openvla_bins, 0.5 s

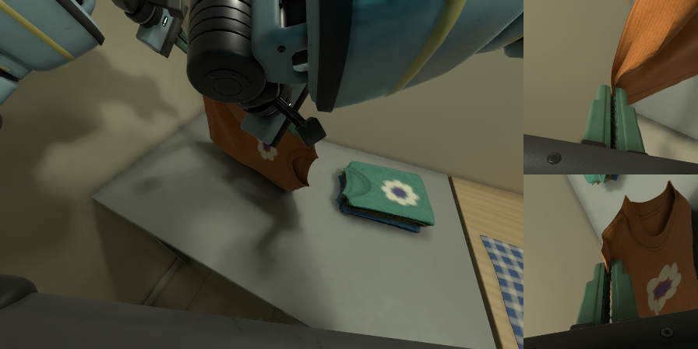R 69 -92 342, 48 11 87, -51 84 18, 4. L -171 -316 454, 38 2 93, -50 84 19, 3. Base. Head 6 49. Camera 1255, 0 -66 -75

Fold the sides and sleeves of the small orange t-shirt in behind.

153 79 119 149 126 96 14 130 98 102 150 125 97 13 128 128 128 128 128
